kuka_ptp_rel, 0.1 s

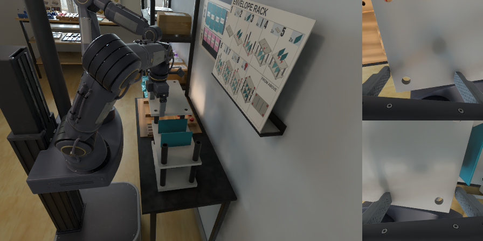R joints 6 25 56 108 -31 75 50, 330 -28 313, -3 7 -100, 23 -97 -8, 110. L joints 7 1 26 116 -16 71 14, 326 170 314, -2 -7 -100, -19 -98 7, 110. Torso joints 517. Base. Camera 250 -751 772, 21 78 -59, 98 -19 9

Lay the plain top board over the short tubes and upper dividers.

R: PTP_REL {A1 4.75, A2 -2.61, A3 0.75, A4 1.14, A5 1.23, A6 -0.43, A7 -4.42}
L: PTP_REL {A1 -2.40, A2 2.82, A3 1.60, A4 -1.02, A5 -1.09, A6 -0.26, A7 4.69}
L: GRIP(109.6)
